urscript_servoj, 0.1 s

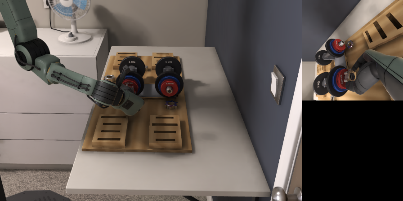R joints 66 14 73 54 -100 24, 443 -276 88, 37 91 -18, 60 -38 -71, 22, tips 19 27 148, 20 81 150, 8 54 76, -13 52 68. Torso joints 827. Base. Camera -144 -1385 738, 46 75 -48, 85 -52 1
servoj([1.1552, 0.2455, 1.2817, 0.9422, -1.7368, 0.4120])
rq_move(207)
set_thumb([0.019, 0.027, 0.148])
set_index([0.020, 0.081, 0.150])
set_middle([0.008, 0.054, 0.076])
set_ring([-0.013, 0.052, 0.068])
set_torso([0.827])
set_base([0.000, 0.000, 0.0000])

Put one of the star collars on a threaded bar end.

servoj([1.1553, 0.2479, 1.2773, 0.9419, -1.7375, 0.4108])
rq_move(241)
set_thumb([0.021, 0.050, 0.143])
set_index([0.023, 0.059, 0.144])
